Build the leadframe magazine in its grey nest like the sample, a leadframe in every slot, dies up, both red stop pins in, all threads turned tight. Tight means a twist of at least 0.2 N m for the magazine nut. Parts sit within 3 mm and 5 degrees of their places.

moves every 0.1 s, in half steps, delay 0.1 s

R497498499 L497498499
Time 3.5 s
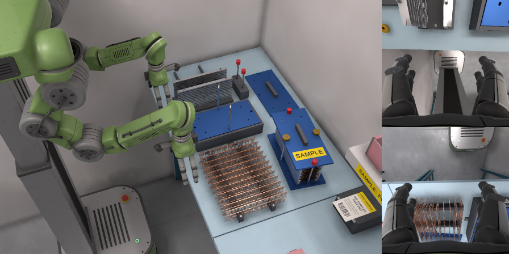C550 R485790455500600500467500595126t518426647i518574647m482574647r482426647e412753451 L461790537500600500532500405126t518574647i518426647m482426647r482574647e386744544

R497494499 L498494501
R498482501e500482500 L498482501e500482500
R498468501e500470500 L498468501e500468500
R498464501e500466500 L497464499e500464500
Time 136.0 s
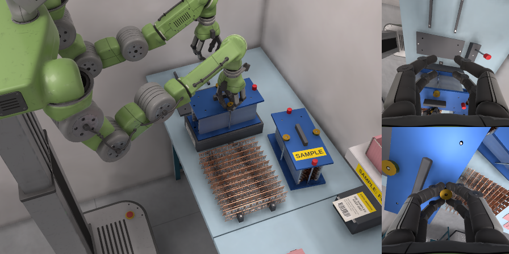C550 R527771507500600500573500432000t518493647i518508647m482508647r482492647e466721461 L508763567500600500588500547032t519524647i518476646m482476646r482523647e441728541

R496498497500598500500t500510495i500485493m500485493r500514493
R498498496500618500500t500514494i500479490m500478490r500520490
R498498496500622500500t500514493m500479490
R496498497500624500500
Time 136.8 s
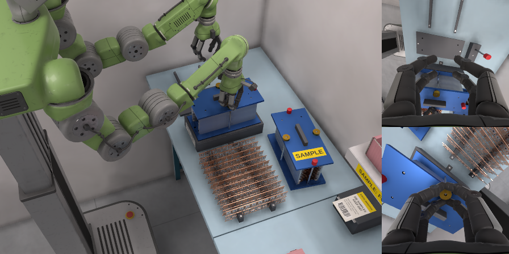C550 R527771507500600500438500421000t519494646i518505646m482506646r482495646e467729462 L509763567500600500588500547032t519524647i518476646m482476646r482523647e441728541

R496498500500624500500e505500504
R495498498500624500500
R495498498500622500500e506502503
R497498499500622500500e505498504
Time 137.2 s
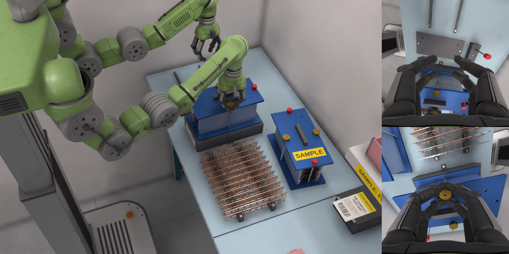C550 R527771507500600500400500498000t519494646i518505646m482506646r482495646e468731462 L509763567500600500588500547032t519524647i518476646m482476646r482523647e441728541

R497498499500622500500e506496503
R497498499500624500500e505498504
R499498498500624500500e505496504
R498498496500624500500e505500502
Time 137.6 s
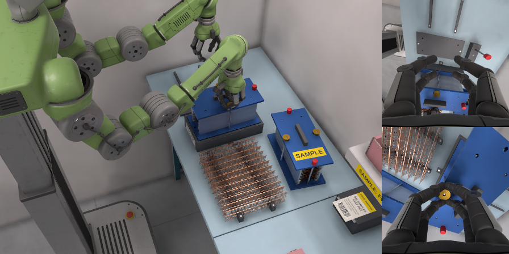C550 R527771507500600500443500582000t519494646i518505646m482506646r482495646e468731463 L508763567500600500588500547032t519524647i518476646m482476646r482523647e441728541

R497498495500624500500e504502503
R495498496500624500500e504500503
R495498496500622500500e503498501
R494498497500622500500e504500503
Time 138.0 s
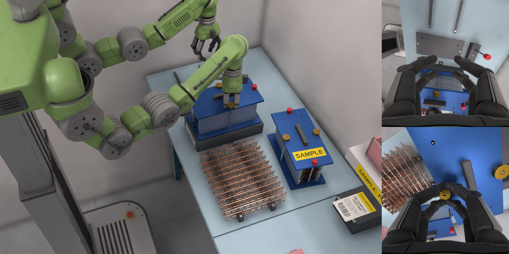C550 R528771507500600500517500599000t519495646i518505646m482506646r482495646e468731463 L509763567500600500588500547032t519524647i518476646m482476646r482523647e441728541

R494498497500624500500e504500503
R494498497500624500500e504502503
R495498498500624500500
R495498498500624500500
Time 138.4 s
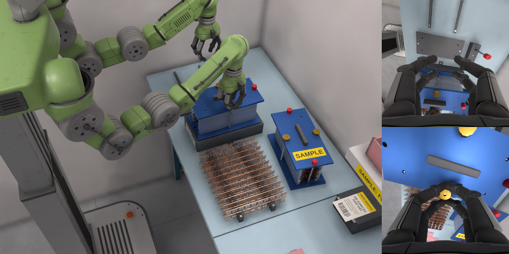C550 R528771507500600500586500550000t519495646i518505646m482506647r482496646e468731463 L509763567500600500588500547032t519524647i518476646m482476646r482523647e441728541

R495496498499616498500
R497496499499574498500e505508504
R497498499502530499500
hold
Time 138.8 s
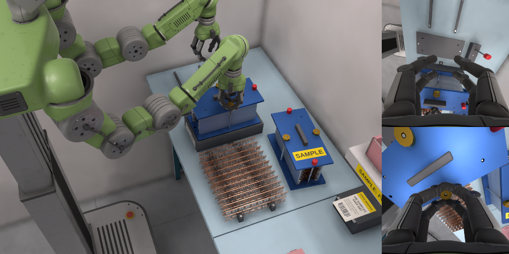C550 R527771507500600499597500478000t519496645i518504646m482505646r482498645e469735463 L508763567500600500588500547032t519524647i518476646m482476646r482523647e441728541

hold
R497498499500492500500t500509496i500486493m500484492r500513494
R497498499500480500500t500505497i500492495m500490494r500507496
R497498499500444500500t500496500i500502499m500501498r500496500
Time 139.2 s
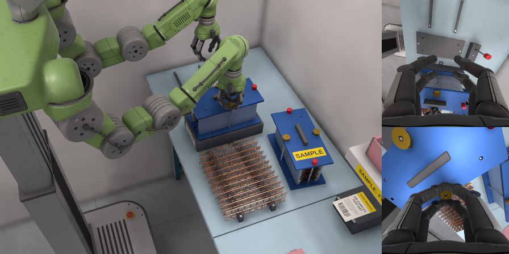C550 R527771507500600500597500477000t519496645i518503646m482505646r482498645e469735463 L508763567500600500588500547032t519524647i518476646m482476646r482523647e441728541

R497498499500406500500t499491501i500509500m500509500r500489501
R496496500500386500500t499490502i500510501m500511502r500488502
R496496500500382500500i500509501m500512502r500489502
R497498499500382500500i500505501m500509502r500494501
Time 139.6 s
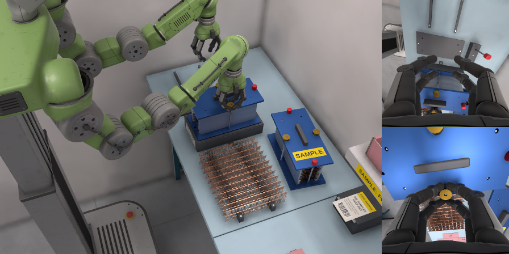C550 R527771507500600500595500533005t518489646i518510646m482509646r482490646e468732463 L508763567500600500588500547032t519524647i518476646m482476646r482523647e441728541

R499498498500382500500i500501500m500503500r500499500
R499498498500382500500m500499500
R499498498500382500500
R496498497500382500500m500498500
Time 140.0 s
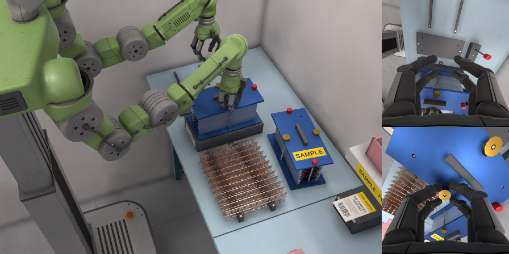C550 R527771507500600500538500592012t518486647i518515646m482516647r482485647e467729462 L508763567500600500588500547032t519524647i518476646m482476646r482523647e441728541

R496498497500382500500
R496498497500382500500m500499500
R499498498500382500500
R498500496500382500500
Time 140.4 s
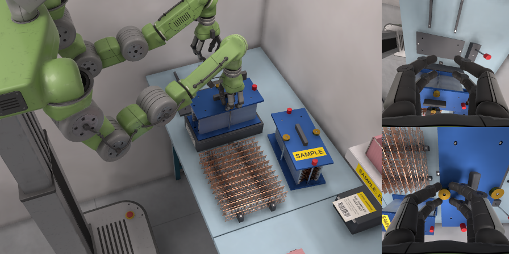C550 R527771507500600500456500590012t518486647i518514646m482515647r482485647e466725462 L508763567500600500588500547032t519524647i518476646m482476646r482523647e441728541

R498500496500382500500
R496498497500382500500e504490503
R499496498500382500500e505496504
R497498499500382500500e505500504
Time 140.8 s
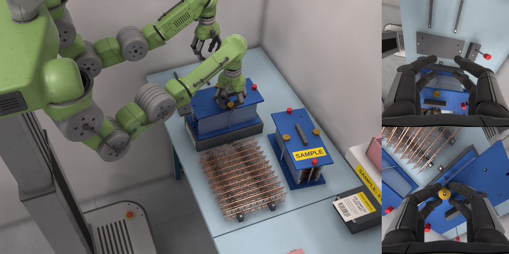C550 R527771507500600500404500526012t518486647i518514646m482514647r482485647e466721461 L508763567500600500588500547032t519524647i518476646m482476646r482523647e441728541

R498500496500382500500e504502503
R496500497500382500500
R498498496500382500500e504496503
R497498499500382500500e504502503
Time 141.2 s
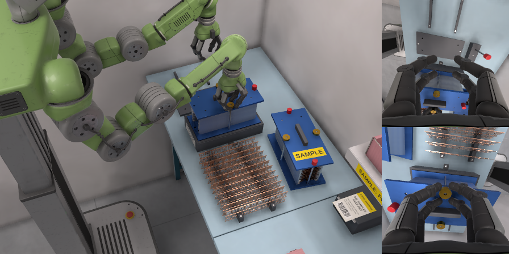C550 R527771507500600500416500445012t518486647i518514646m482514647r482485647e466721461 L508763567500600500588500547032t519524647i518476646m482476646r482523647e441728541

R497498499500382500500e504504503
R499498498500382500500e504500503
R498498496500382500500e504498500
R498498496500382500500e503498501
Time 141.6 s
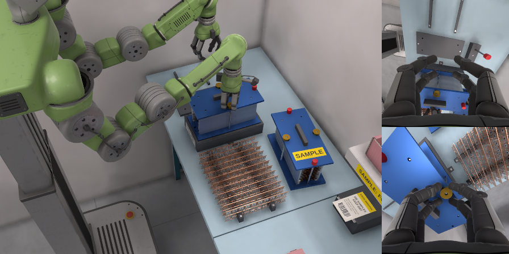C550 R527771507500600499485500401012t518486647i518514646m482514647r482485647e466721461 L508763567500600500588500547032t519524647i518476646m482476646r482523647e441728541

R496498497500382500500e503500501
R496498497501382502500
R498500496501390502500
R499498498500428500500
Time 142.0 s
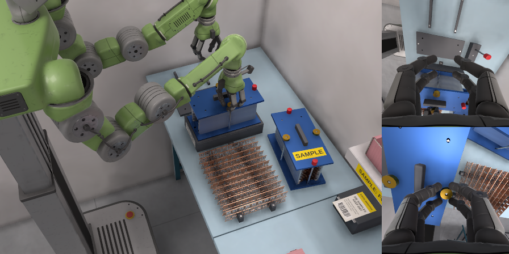C550 R527771507500600499564500423012t518486647i518514646m482514647r482485647e466720461 L508763567500600500588500547032t519524647i518476646m482476646r482523647e441728541

hold
hold
hold
R498498496502504499500t500506500i500496500m500495500r500505500
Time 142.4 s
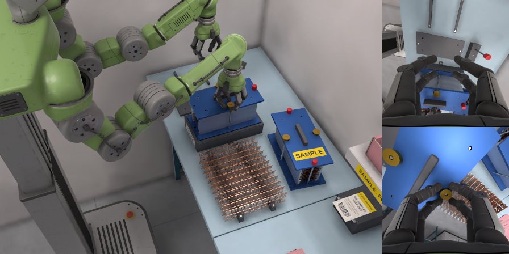C550 R527771507500600499585500447012t518486647i518514646m482514647r482485647e465719461 L508763567500600500588500547032t519524647i518476646m482476646r482523647e441728541

R498498496502508499500
R496500497500510500500t500506500i500496500m500495500r500505500
R497500499500510500500t500506500i500495500m500494500r500505500
R497500499500514500500m500494500r500505500
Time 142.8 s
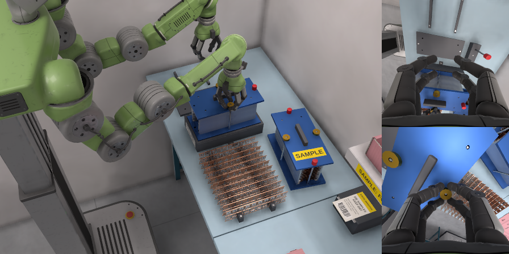C550 R527771507500600500583500444003t518492647i518511646m482510647r482490647e465719461 L508763567500600500588500547032t519524647i518476646m482476646r482523647e441728541

R497498499500524500500i500495500r500505500
R497498499500560500500i500497500m500497499r500502500
R499498498500600500500t500505497i500493497m500492496r500506497
R498500496500620500500t500507496i500491496m500489495r500508496
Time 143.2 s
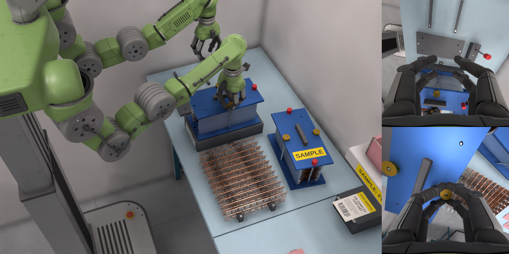C550 R527771507500600500568500427000t518495648i518508647m482508648r482493647e466720461 L508763567500600500588500547032t519524647i518476646m482476646r482523647e441728541

R496498497500624500500t500513494i500485493m500482492r500514493
R497498499500624500500t500514494i500484492m500481491r500516492
R497498499500626500500t500515493i500482491m500480490r500517491
R496498497499626498500t500515492i500480489m500479488r500519490
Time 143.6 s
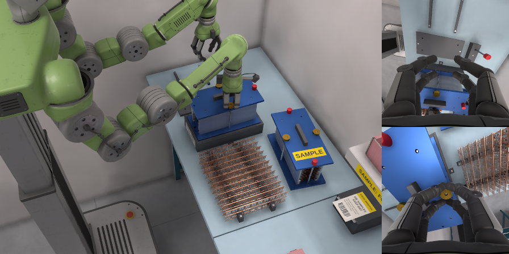C550 R527771507500600500488500401000t518496647i518507647m482506647r482495646e467725462 L509763567500600500588500547032t519524647i518476646m482476646r482523647e441728541

R496498497499626498500t500511494i500485492m500483491r500514493
R495498498500624500500i500484492
R495498498500624500500t500512494i500483492m500482491r500516492e505510502
R495498498500624500500t500514493i500482491m500480490r500518491
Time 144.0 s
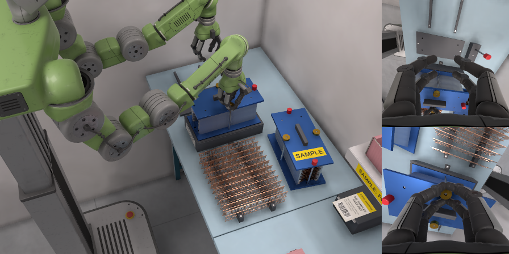C550 R527771507500600500409500458000t519496647i518507646m482505647r482495646e468731462 L509763567500600500588500547032t519524647i518476646m482476646r482523647e441728541

R496498500500626500500m500480489e505500504
R496498500500626500500t500516492i500481490m500479489r500519490e505496504
R496498500500624500500t500513493i500482491m500481490r500517491e504494503
R496498500500624500500i500483491e505498504
